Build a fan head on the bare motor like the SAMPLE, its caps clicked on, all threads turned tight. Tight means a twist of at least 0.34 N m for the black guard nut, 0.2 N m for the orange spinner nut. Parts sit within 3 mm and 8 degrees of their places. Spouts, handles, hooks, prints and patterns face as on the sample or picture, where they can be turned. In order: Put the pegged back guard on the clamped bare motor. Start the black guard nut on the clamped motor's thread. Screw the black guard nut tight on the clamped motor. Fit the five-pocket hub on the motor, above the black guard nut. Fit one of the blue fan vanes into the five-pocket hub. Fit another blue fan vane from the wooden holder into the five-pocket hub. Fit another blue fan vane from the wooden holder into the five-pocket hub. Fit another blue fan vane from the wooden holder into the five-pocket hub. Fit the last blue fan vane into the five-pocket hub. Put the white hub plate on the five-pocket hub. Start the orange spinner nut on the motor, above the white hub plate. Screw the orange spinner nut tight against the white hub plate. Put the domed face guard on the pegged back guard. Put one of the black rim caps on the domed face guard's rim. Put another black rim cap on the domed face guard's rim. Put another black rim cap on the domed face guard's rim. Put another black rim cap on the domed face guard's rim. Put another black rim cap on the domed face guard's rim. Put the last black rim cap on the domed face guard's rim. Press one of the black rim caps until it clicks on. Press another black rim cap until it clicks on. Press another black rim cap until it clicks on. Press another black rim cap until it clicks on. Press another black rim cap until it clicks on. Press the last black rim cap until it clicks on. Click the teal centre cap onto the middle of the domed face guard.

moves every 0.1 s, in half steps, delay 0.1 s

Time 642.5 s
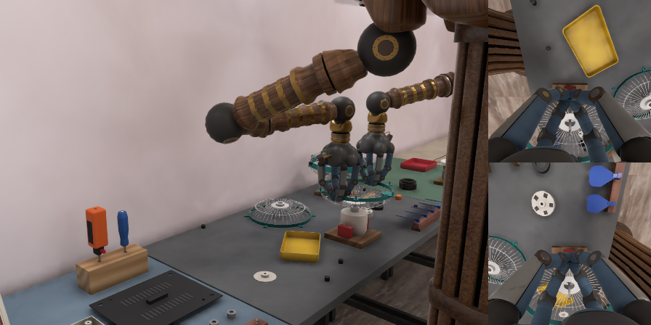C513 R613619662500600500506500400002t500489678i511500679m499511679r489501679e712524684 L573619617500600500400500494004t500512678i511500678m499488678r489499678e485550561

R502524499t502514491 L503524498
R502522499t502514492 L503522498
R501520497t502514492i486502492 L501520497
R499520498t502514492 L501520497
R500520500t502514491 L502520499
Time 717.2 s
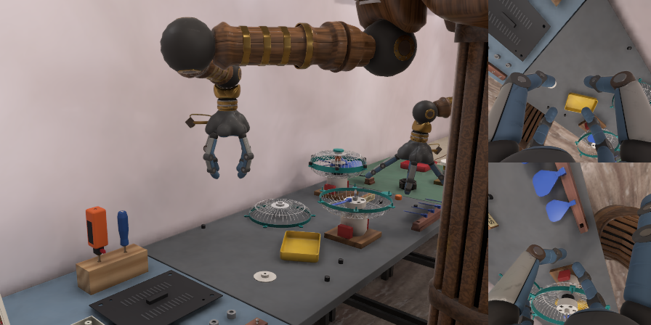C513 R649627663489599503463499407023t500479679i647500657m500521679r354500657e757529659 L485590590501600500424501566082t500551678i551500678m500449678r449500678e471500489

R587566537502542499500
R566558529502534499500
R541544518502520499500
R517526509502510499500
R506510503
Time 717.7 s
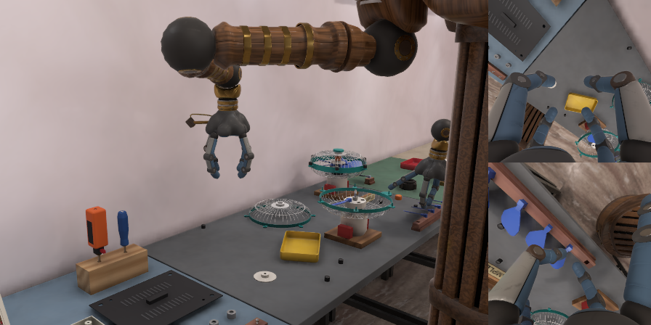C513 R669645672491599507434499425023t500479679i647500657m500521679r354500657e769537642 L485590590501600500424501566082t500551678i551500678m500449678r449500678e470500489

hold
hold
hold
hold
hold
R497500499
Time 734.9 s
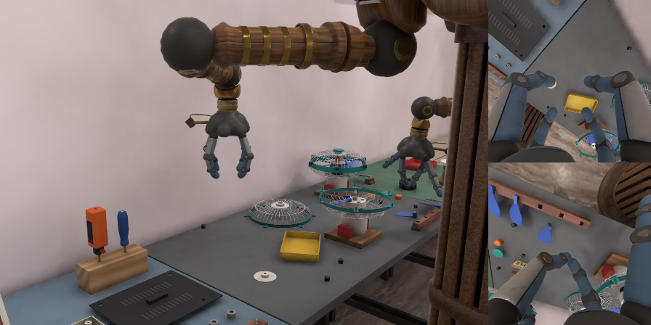C513 R645621667496599511406500466000t500492679i646500658m500508679r355500658e749547658 L485590590501600500424501566082t500551678i551500678m500449678r449500678e470500489

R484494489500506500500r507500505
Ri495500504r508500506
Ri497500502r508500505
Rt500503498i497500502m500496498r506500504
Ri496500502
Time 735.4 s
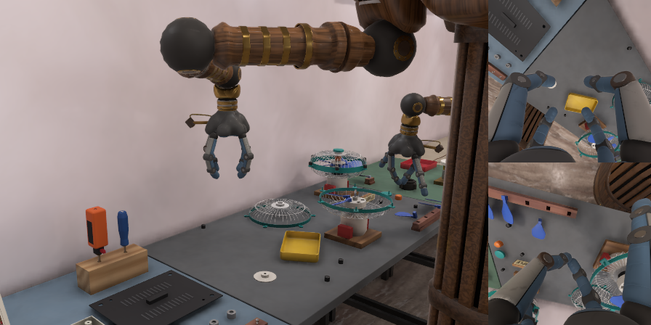C513 R640619665497599512404501472000t500492679i638500664m500508678r365500666e746548659 L485590590501600500424501566082t500551678i551500678m500449678r449500678e471500489

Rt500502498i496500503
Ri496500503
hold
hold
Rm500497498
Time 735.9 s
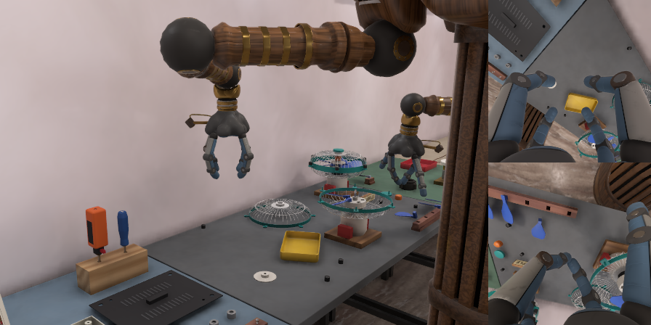C513 R640619665497599512404501472000t500491678i632500668m500508678r368500668e746548659 L485590590501600500424501566082t500551678i551500678m500449678r449500678e471500489

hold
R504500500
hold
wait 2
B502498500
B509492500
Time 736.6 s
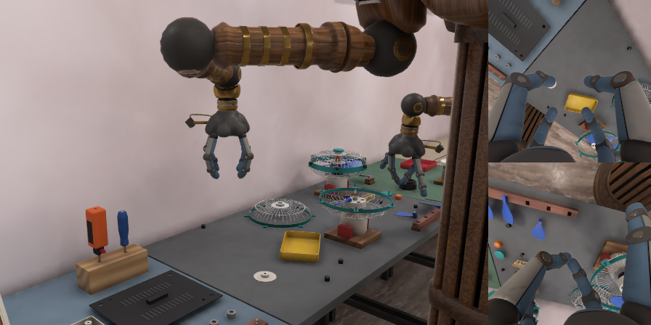C513 R640619665497599512404501472000t500491678i632500669m500508678r368500668e747548659 L485590590501600500424501566082t500551678i551500678m500449678r449500678e471500489

B520482500
B530472501
B538465501
Rt500502499 B542462500
B542463500
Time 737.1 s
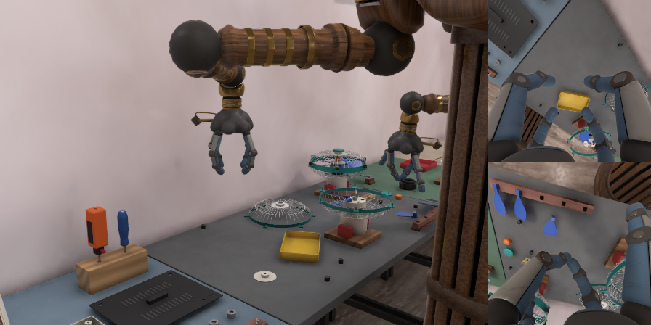C513 R644619681497599512404501472000t500491678i632500669m500508678r368500668e751548674 L489590605501600500424501565082t500551678i551500678m500449678r449500678e474500505

R500496493 B537467500
B529474501
B519483500
hold
hold
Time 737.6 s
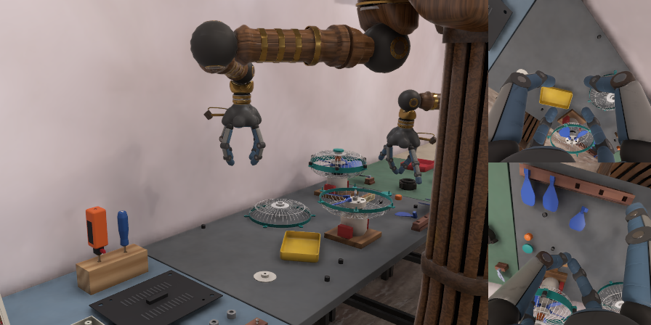C513 R650619705497599511404500472000t500491678i632500669m500508678r368500668e756548698 L495590630500600499424501565082t500551678i551500678m500449678r449500678e481500527

hold
hold
hold
hold
hold
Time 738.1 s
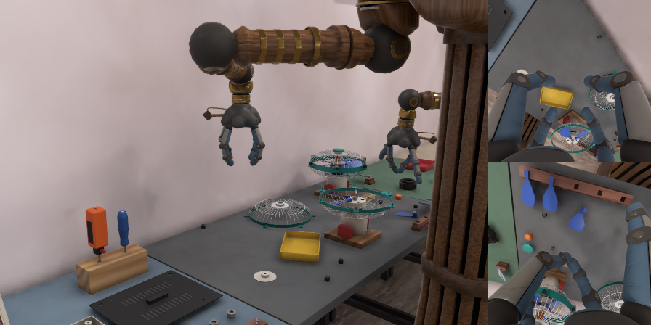C513 R650619704497599512404501472000t500491678i632500669m500508678r368500668e756548698 L495590629501600500424501565082t500551678i551500678m500449678r449500678e480500528

hold
hold
hold
Lt500492501i495500501m500505501r505500501
Lt500494502
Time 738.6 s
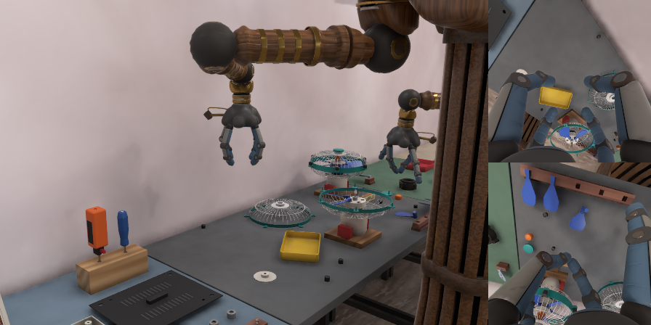C513 R650619704497599512404501472000t500491678i632500669m500508678r368500668e756548698 L495590629501600500424501565082t500551678i551500678m500449678r449500678e480500528

Lt500494502m500507499
Lt500494502i495500501m500511497r505500501
Lt500493502i495500501m500511497r505500501
Lt500491500i495500501m500510496r505500501
Lt500489498i495500501m500510496r505500501
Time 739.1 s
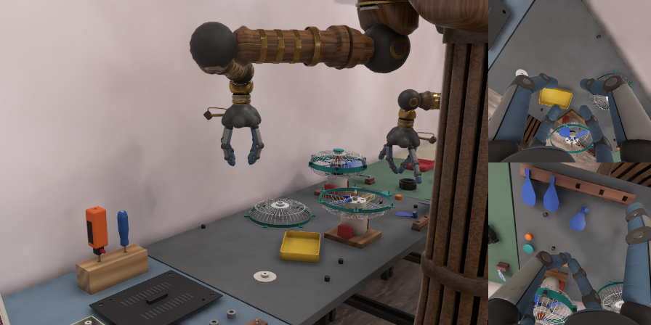C513 R650619705497599512404501472000t500491678i632500669m500508678r368500668e756548698 L495590629501600500424501565057t500539682i543500680m500463676r457500680e480500528

Lt500487497i495500501m500510496r505500501
Li495500501m500510496r505500501
Li494500500m500510495r506500500
Li493500499m500509495r507500499
Rm500498499 Li492500498m500509494r508500498
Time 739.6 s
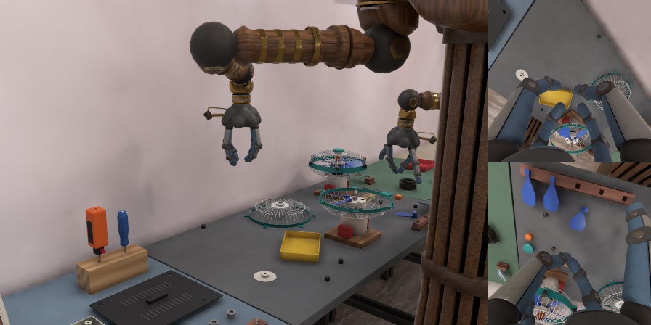C513 R650619705497599512404501472000t500491678i632500669m500508678r368500668e756548698 L495590629501600500424501565027t500525679i536500681m500478670r465500681e480500528

Li492500498m500509494r508500498
Rm500498498 Li493500498m500509494r507500498
L503498501m500508494
Lm500508493
Lm500508493
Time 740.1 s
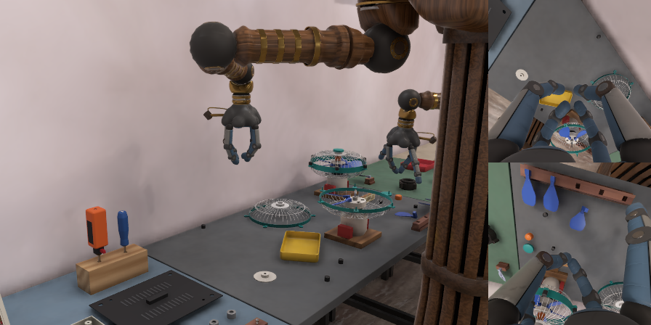C513 R650619705497599512404501472000t500491678i632500669m500508678r368500668e756548698 L495590630501600500424501565015t500525679i526500679m500490662r474500679e480500528

Lm500508493
Rm500497499 Lm500507493
Lm500507493
R506498503499500503500t500501499i501500499m500498499r499500500 L511500503500498500500m500511487
R512494509497498506500t500494500i507500495m500505500r493500496 L526502508500494500500m500510487
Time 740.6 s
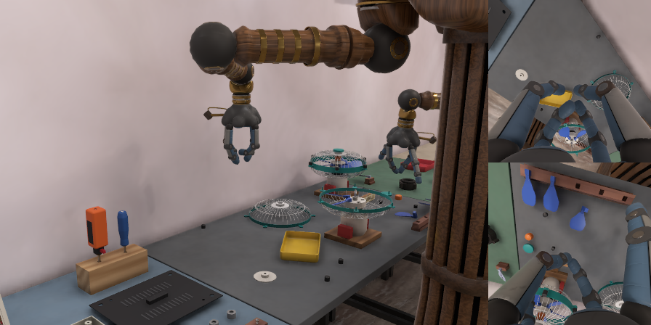C513 R650619705497599512404501472000t500492678i632500669m500508678r368500668e756548698 L495590630501600500424501565004t500525679i525500679m500501651r475500679e480500528

R524488521493496511500t500488501i512500491m500512501r489500492 L550506517499488498500m500509487
R538482533490494518500t500487501i512500490m500514502r489500491 L580512530497480499500m500508486
R550478545488494523500m500510501r495500495 L601516538496476498500m500508486e482520580
R555476551486492527500r495500496 L611518544496474498500m500507488
R557474554484492528500r495500496 L615518546496470498500m500507490
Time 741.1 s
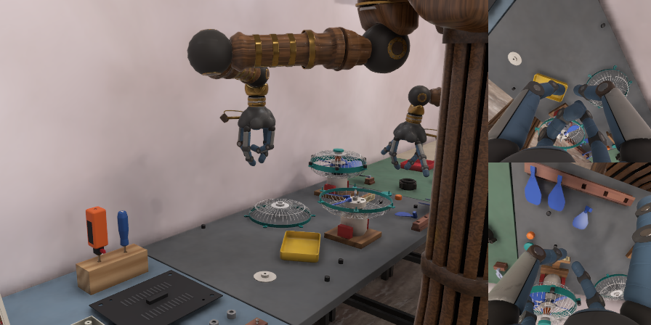C513 R657616711485599504406487469023t500478679i644500659m500521679r359500662e770544688 L511593636502600498416503554000t500524679i525500679m500516629r475500679e477504540

R557472554484492528500t500501500 L617520545496470498500m500506490
R555472554484492528500 L614520544496470498500m500506490
R554474552484492528500 L615520542496470498500e507542614
R554474552485492530500 L613520543496470498500e514538619
R555474551485494530500 L614520544496470498500
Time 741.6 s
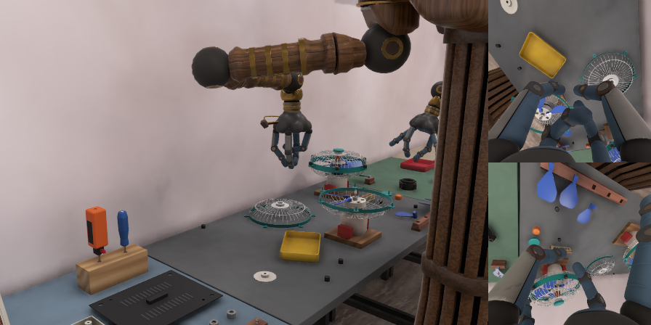C513 R671608726460591487416458466024t500478679i645500657m500522679r354500658e783541673 L542598648504600495404506528000t500524679i525500679m500525615r475500679e477515569

R555474551484492528500 L614520544496470498500
R554474552484492528500 L613518543496470498500
R551476551484492528500 L613520543496470498500e551544614
R550476550486492527500 L613520543496472498500e559542612
R549476548485492525500 L613520543496472498500e565542606
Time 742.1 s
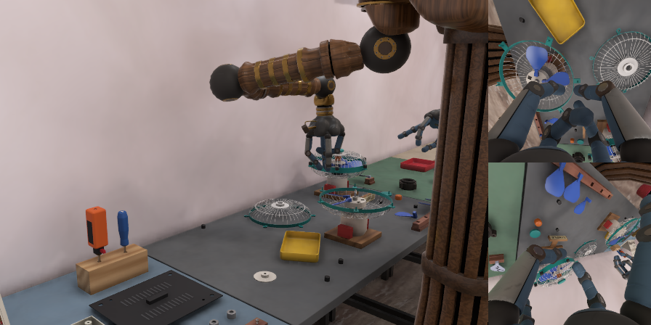C513 R686601740439573471434432469024t500478679i646500657m500522679r354500658e782546670 L574604661507599492400507500000t500524679i525500679m500526613r475500679e487527602

R546478543485492523500 L612520541496470498500e572544599
R536480534491494519500 L612518541496470500500e576540594
R522486522494496513500 L612520541496470500500e583538590
R511492510495498508500 L612520541496470498500e588534583
L613518543496470498500e590532575
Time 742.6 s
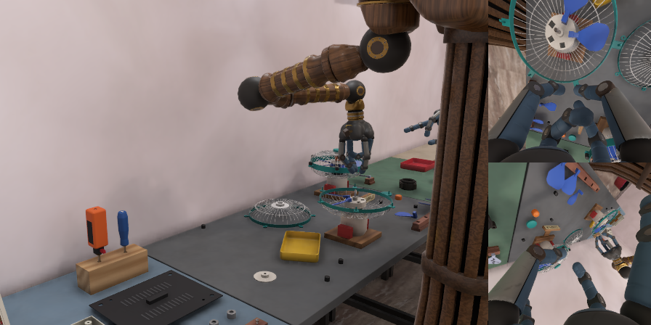C513 R697595751427555459452416474024t500478679i646500657m500522679r354500658e776547680 L609611674510599488405506469000t500524679i525500679m500526613r475500679e512540634

R500496496 L613520543497472499500e595528572
L613522543497472499500e599526565
L610528542496472500500e600526555
L607538537495472499500e601530545
L599556530497476499500e594534533
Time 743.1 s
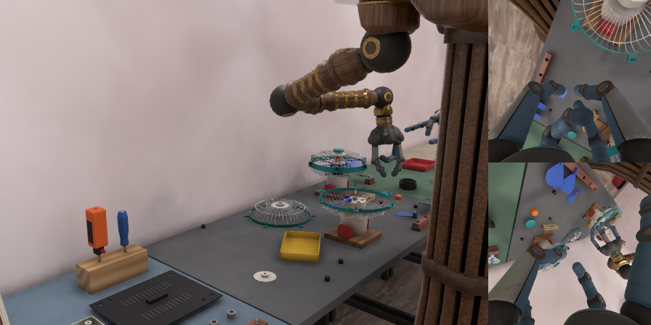C513 R697595752427554459452416474024t500478679i646500657m500522679r354500658e776547679 L637617685512598485415503447000t500524679i525500679m500526613r475500679e534545649

L588574523499480498500e588540520
L572586511499484498500e574542508
R498496497 L551594500502488499500e559544498
L531584493e539540491
L513558495503498498500e522528490
